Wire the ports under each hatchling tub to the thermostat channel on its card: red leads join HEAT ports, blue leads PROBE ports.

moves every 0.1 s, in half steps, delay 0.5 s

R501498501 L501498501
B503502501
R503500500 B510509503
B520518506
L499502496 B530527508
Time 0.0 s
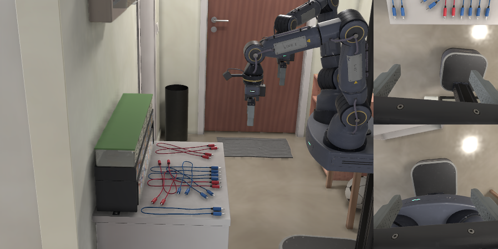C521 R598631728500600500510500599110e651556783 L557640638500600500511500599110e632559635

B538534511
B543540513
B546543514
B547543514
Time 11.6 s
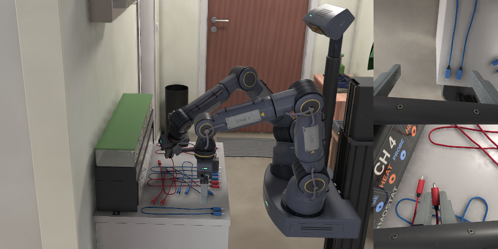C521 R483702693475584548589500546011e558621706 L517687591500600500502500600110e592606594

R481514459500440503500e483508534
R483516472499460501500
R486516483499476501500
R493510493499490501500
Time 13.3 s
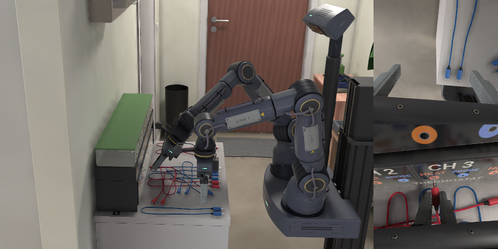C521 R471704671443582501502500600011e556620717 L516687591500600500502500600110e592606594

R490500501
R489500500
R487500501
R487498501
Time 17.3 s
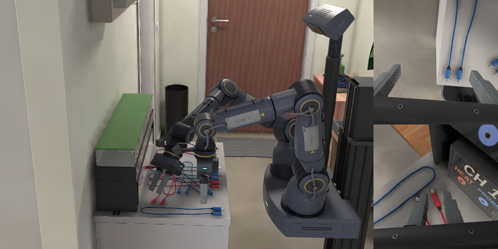C521 R475703620459574447420500561024e540640715 L516687591500600500502500600110e592606594

R500506503497496503500
R500508503496496501500
R501508501496494501500
R500508503497494503500
R500510503499496501500
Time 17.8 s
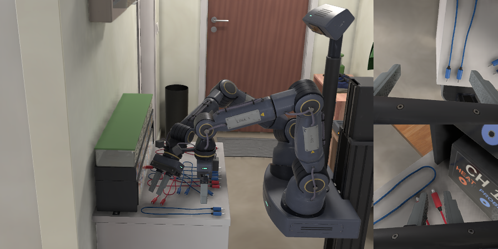C521 R475704620460574447420500560024e540641715 L516687591500600500502500600110e592606594

R501508501
R501508501
R503508503
R503510503
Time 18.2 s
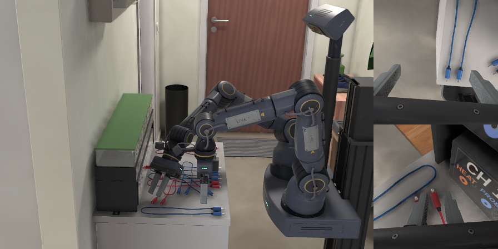C521 R474706620461573443418500557024e539642717 L516687591500600500502500600110e592606594

R501510501
R501508501
R501508501
R501508501
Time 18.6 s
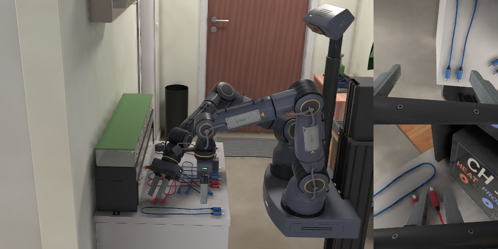C521 R474708620461572443417500556024e538644717 L516687591500600500502500600110e592606594

R501508501
R501510501
R501498501500500500500
hold
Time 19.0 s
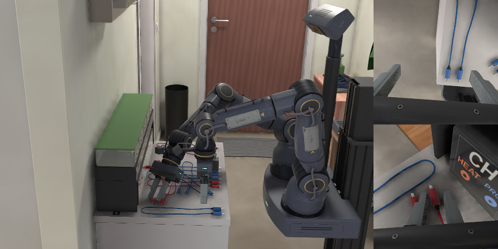C521 R474710620461572443417500556024e537645717 L516687591500600500502500600110e592606594

hold
hold
hold
hold
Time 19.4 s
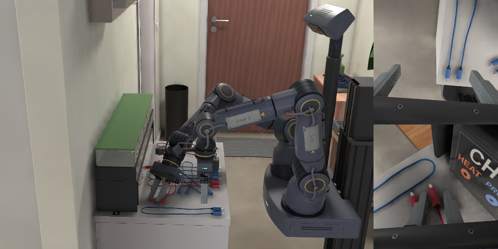C521 R474711620461572442417500556024e537645717 L517687591500600500502500600110e592606594

R501498501500500500476
hold
R501500501
hold
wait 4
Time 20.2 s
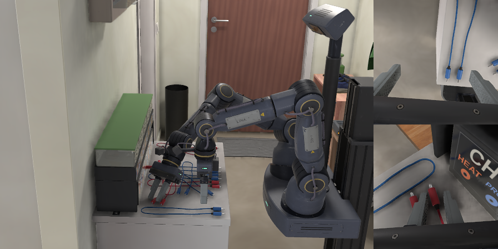C521 R474711620461572443417500556019e537645717 L516687591500600500502500600110e592606594

R504494501 L501498504500512503460
R504486504500502500500 L504500507500528506460
R503472508499508501500 L506502511501548510460
R503466514499514501500 L507504516504564513460
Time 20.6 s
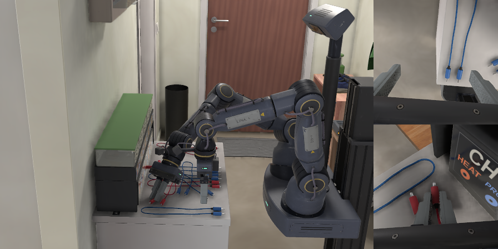C521 R474711620461572443417500556011e537645717 L516687591500600500502500600110e592606594

R503466520500522500500 L507506518506578514460
R502468527501530499500 L507508524509588514460
R499472533500534500500 L509508525511592514460
R499480535501536501500 L511510525514594514470
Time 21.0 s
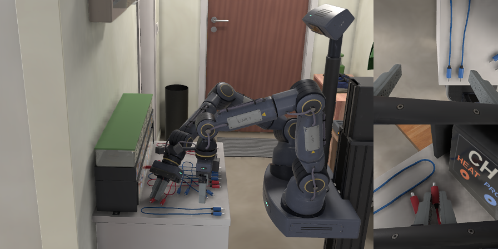C521 R474710621461572443418500557011e538644717 L517688591498600500516500599100e593606594

R497486537500536500500 L513512524516596510500
R499490535500536500500 L514512525517594506500
R497494537500538500500 L514514525518594504500
R499496535501538501500 L519516524518594501500
